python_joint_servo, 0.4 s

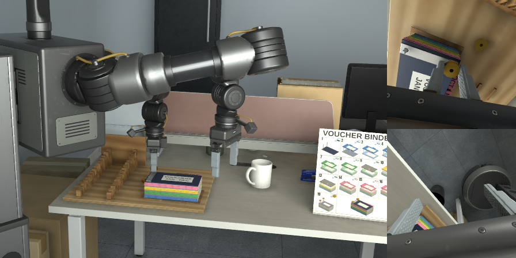R joints 113 49 -120 125 -71 5 56, 432 -330 994, 0 0 -100, -96 -29 0, 110. L joints 84 11 -107 81 -71 -3 115, 539 107 848, 0 0 -100, 70 71 0, 25. Torso joints 775. Base. Camera -626 -1259 1489, 68 68 -27, 71 -70 3
right.servo_j([1.974, 0.853, -2.100, 2.179, -1.243, 0.093, 0.976])
right.gripper.move(0.110)
left.servo_j([1.463, 0.198, -1.865, 1.415, -1.244, -0.055, 2.014])
left.gripper.move(0.025)
torso.move(0.775)
base.move(0.000, 0.000, 0.000)

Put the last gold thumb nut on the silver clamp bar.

right.servo_j([1.967, 0.853, -2.102, 2.176, -1.239, 0.085, 0.974])
left.servo_j([1.532, 0.169, -2.015, 1.439, -1.121, 0.019, 1.246])
left.gripper.move(0.015)
torso.move(0.777)
